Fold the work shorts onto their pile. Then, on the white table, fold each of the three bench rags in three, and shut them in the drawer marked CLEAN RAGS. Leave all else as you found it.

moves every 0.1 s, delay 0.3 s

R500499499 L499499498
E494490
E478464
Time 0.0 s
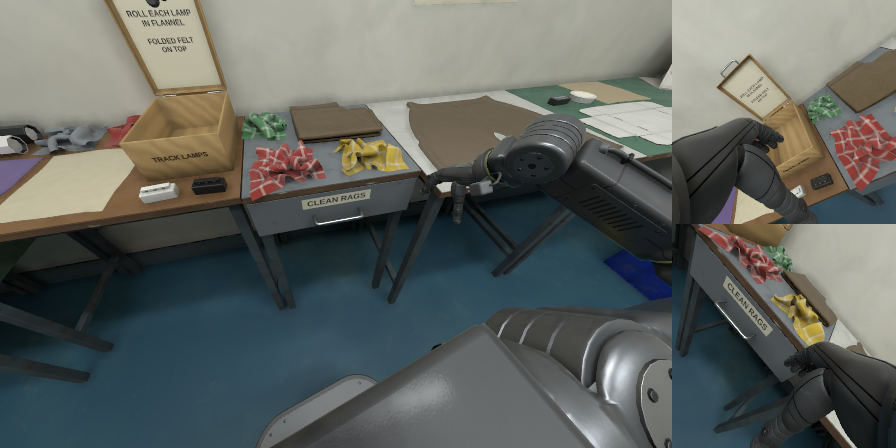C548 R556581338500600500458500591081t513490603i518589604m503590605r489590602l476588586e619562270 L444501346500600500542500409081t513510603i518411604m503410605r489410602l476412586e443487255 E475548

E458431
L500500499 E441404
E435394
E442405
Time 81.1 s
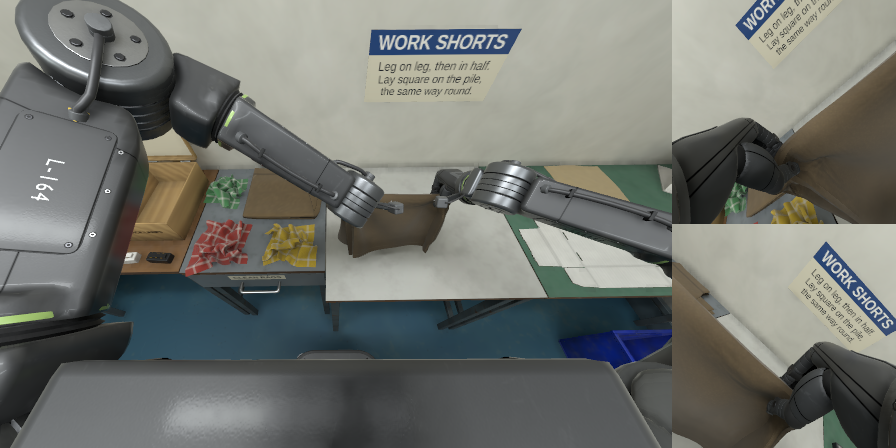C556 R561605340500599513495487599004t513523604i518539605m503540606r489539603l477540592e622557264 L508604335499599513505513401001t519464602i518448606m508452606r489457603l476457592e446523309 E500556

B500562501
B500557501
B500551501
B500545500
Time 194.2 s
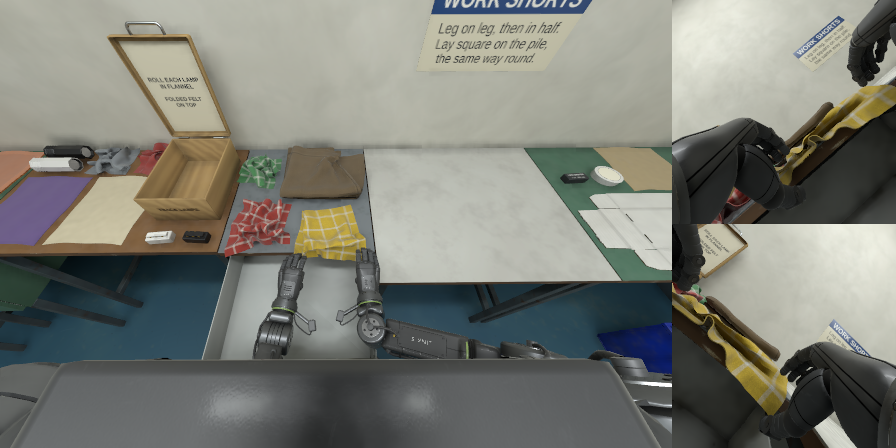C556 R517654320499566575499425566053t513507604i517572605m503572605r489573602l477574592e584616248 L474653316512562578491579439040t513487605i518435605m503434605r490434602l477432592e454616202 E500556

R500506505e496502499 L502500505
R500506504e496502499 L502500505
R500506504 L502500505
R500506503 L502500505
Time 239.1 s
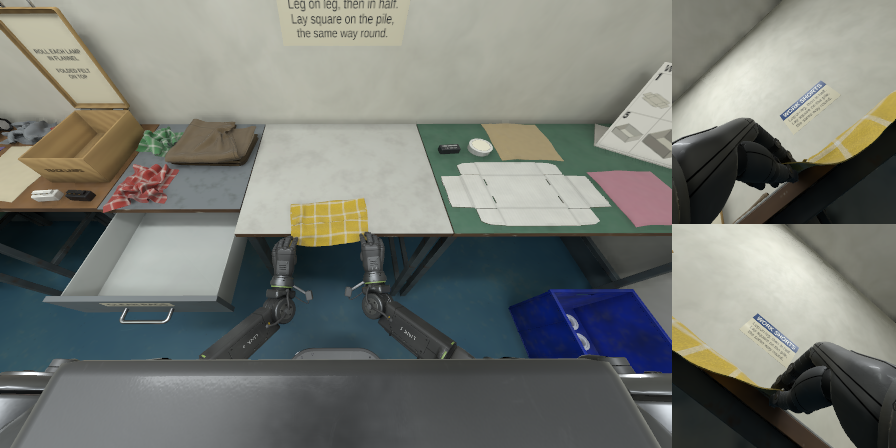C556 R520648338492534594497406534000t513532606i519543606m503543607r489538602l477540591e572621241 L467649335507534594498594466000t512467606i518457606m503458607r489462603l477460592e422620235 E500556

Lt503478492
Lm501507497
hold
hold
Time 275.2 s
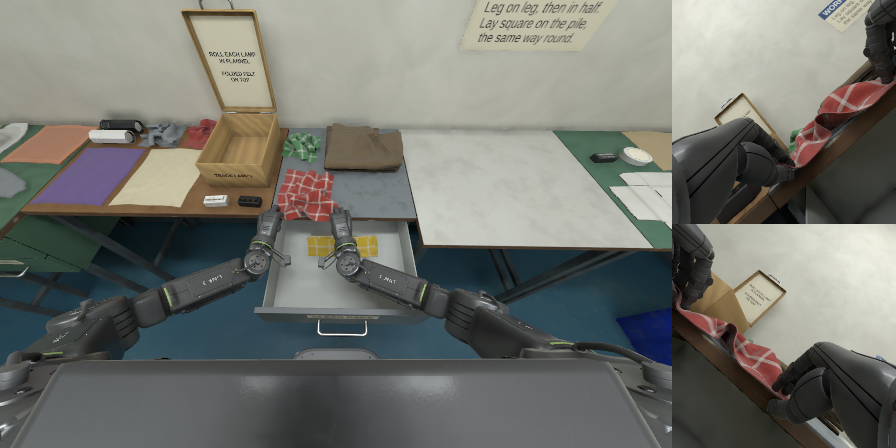C556 R497648357486562577488421561007t513527605i518545606m504549606r490548602l476549592e567614271 L454648357510566574491575435000t509463605i516455606m503446604r489458603l477456592e399601264 E500556

R501498498t500508500m500494500r500495500l500495500
Rt500509499m500494499l500496500
Rt501509498i500497499m500497498
Rt501514496i500492497m500494497
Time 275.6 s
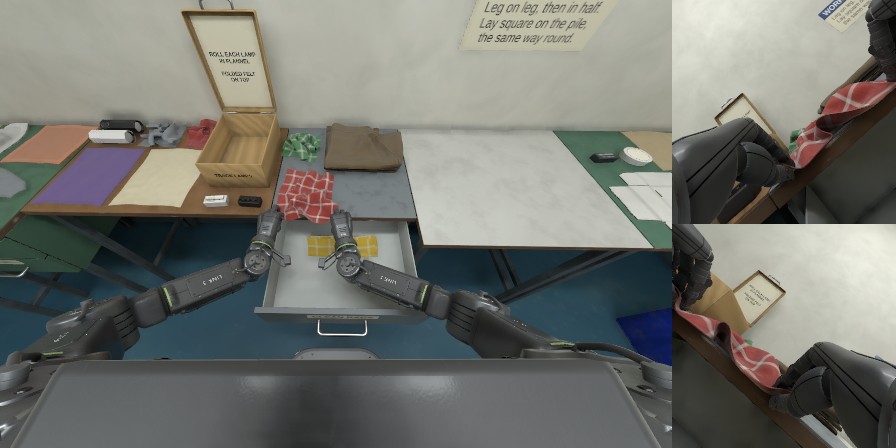C556 R497648356486562577488421561000t512531606i518542605m504544606r490541603l477543592e568614271 L454648357510566574491575435000t509463605i516455606m503446604r489458603l477456592e399601264 E500556

Rt502520494i499489496m500493497
Rt502523492i498488495m501492497
hold
hold
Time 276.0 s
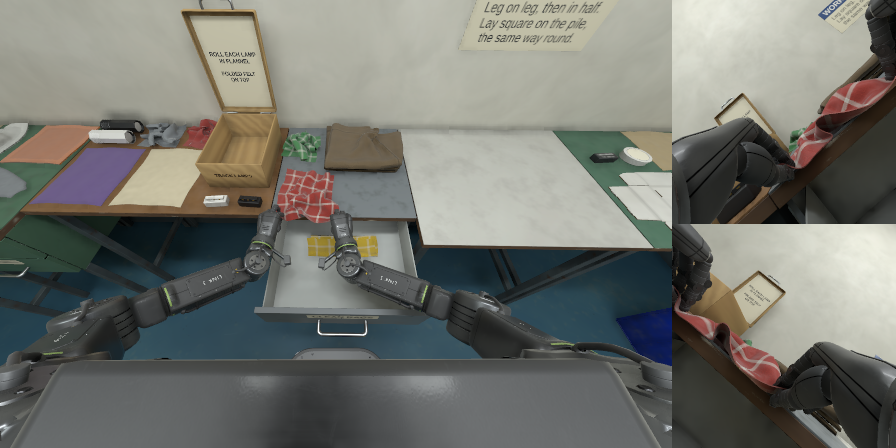C556 R497647356486562577488421561000t512533606i519542605m503542606r490538603l477540592e568614271 L454648357510566574491575435000t509463605i516455606m503446604r489458603l477456592e399601264 E500556

hold
hold
R502495500498501500500m500492496 L501493499
R504488499497502500500e508497502 L501487498498499500500
R508479497495503499500 L501478496496498500500e489489502
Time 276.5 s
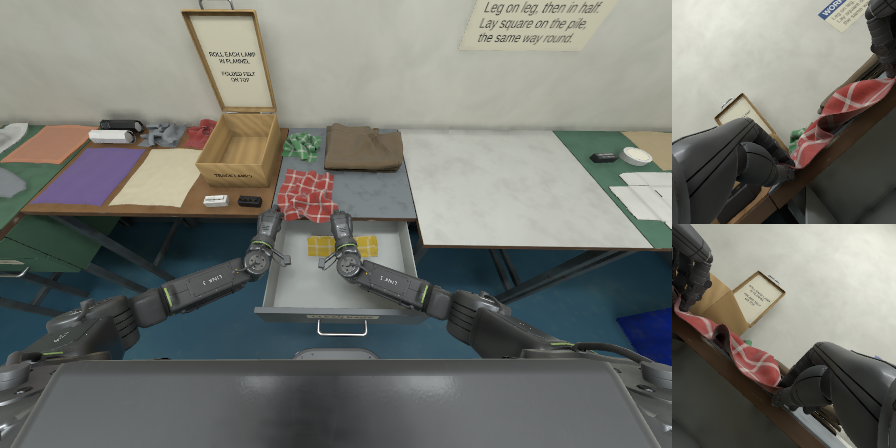C556 R497647356486562577488421561000t510534606i514543605m504542607r490538603l477540592e568614271 L454648357510566574491575435000t509463605i516455606m503446604r489458603l477456592e399601264 E500556

R511471495493504499500 L502472494495498500500
R514468492491504499500 L504468492493498500500
R516467490490504499500 L506467490492499501500
R518469488490504499500 L508468488491499501500
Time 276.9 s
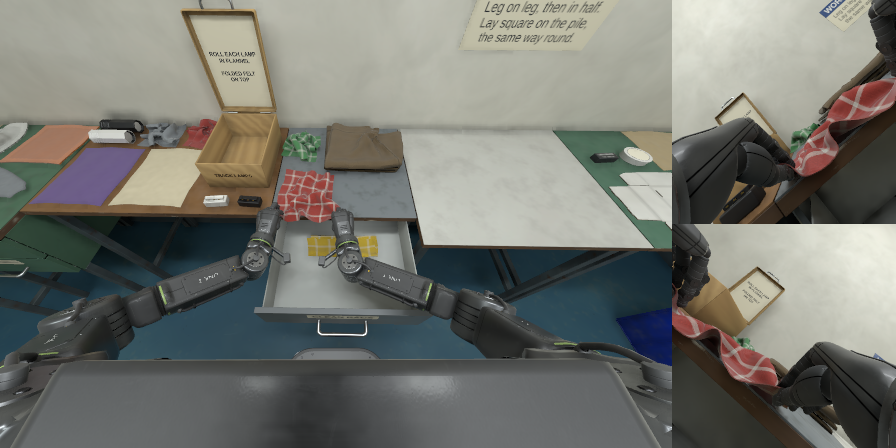C556 R499642355488566574490425565000t510534606i514543605m502542607r490538603l477540592e571613271 L455642356509568572492573432000t509463605i516455606m503446604r489458603l477456592e396598264 E500556

R519470486490504499500 L510469486491499501500
R519471485490504499500 L512471485491499501500
R520472483490504499500 L513472484491499501500
R520473482490504499500e519490502 L514473483492499501500
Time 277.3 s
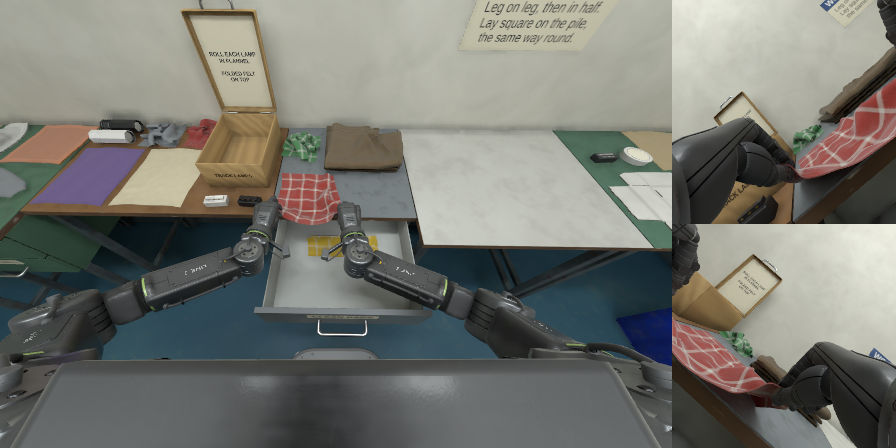C556 R505633352492574567492432573000t510534606i514543605m502542607r490538603l477540592e578611270 L456632353507575566493566425000t509463605i516455606m503446604r489458603l477456592e392593265 E500556

R520474481491503499500e518490501 L516474481492499501500
R520475480491502499500e516493496 L517475480492499501500
R521477479491502499500e512499489 L518477478492500501500
R521480477492502499500e509503483 L518480477493500501500e504497511
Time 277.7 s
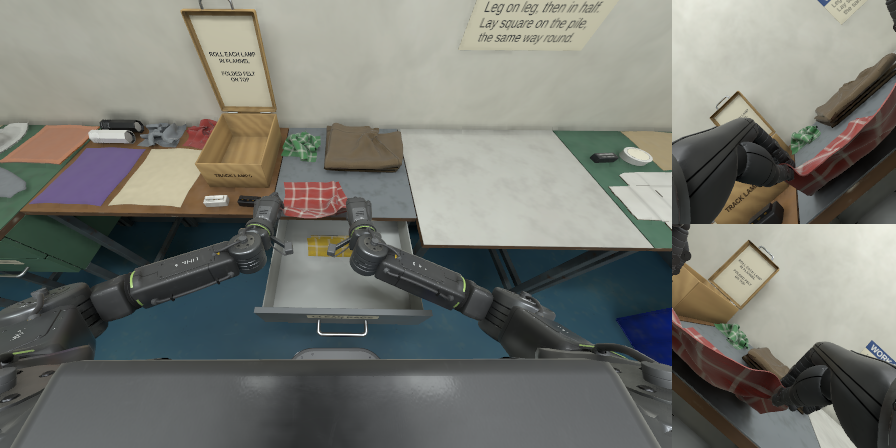C556 R511624346495581559495441581000t510534606i514543605m502542607r490538603l477540592e584608270 L460624347505581559493559419000t509463604i516455606m503446604r489458603l477456592e390590267 E500556

R521483475493502499500e508506478 L519483475494500500500
R521485473495502499500e507507475 L519485474495500500500
R520488473495502499500e506507473 L519487473495500500500
R517491476e505507475 L516491476496500501500
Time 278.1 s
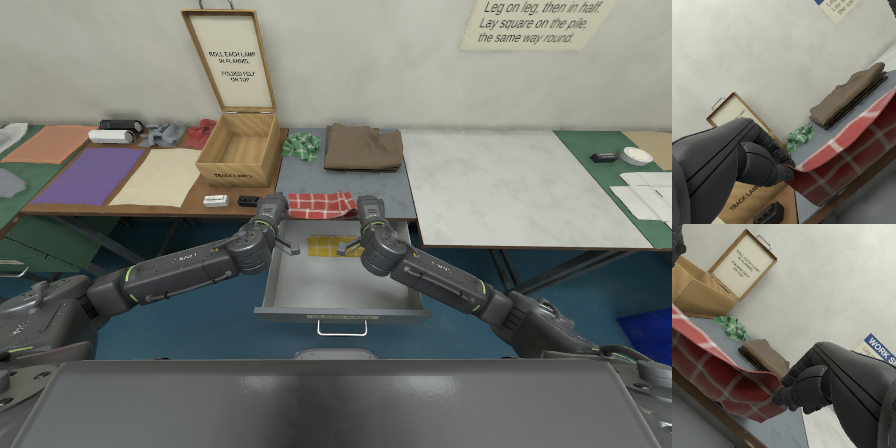C556 R518618339497586551496449586000t510534606i514543605m502542607r490538603l477540592e588609265 L466618340504585552493552415000t509463604i516455606m503446604r489458603l477456592e391590270 E500556

R514494481497501500500e504505480 L513494480
R509496488e502504487 L508497487498500500500
Re501502493 L504498493
R501499497
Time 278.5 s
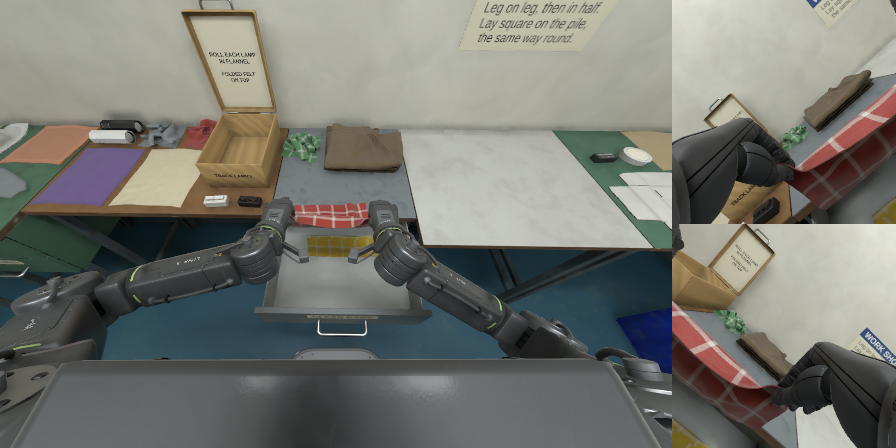C556 R523615331498588547497453588000t510534606i514543605m502542607r490538603l477540592e589611257 L471615333504588548493548413000t509463604i516455606m503446604r489458603l477456592e394592272 E500556

hold
hold
hold
hold
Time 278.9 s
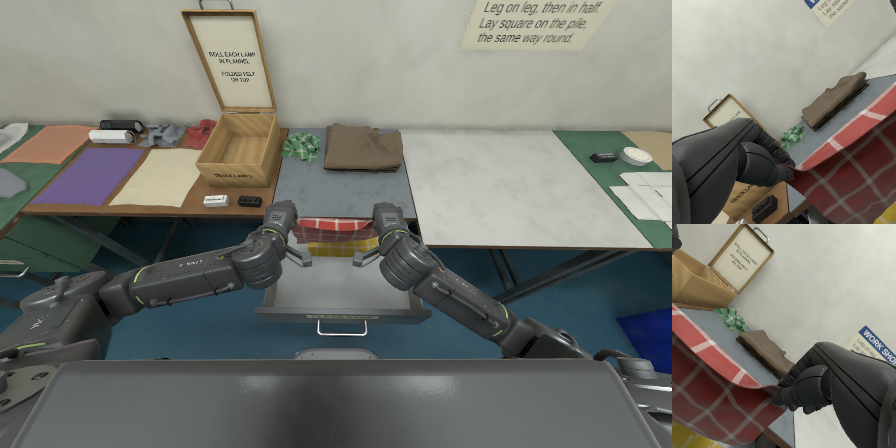C556 R524614330498589546497454589000t510534606i514543605m502542607r490538603l477540592e590611255 L472614331504588547493547412000t509463604i516455606m503446604r489458603l477456592e395592272 E500556

hold
hold
hold
hold
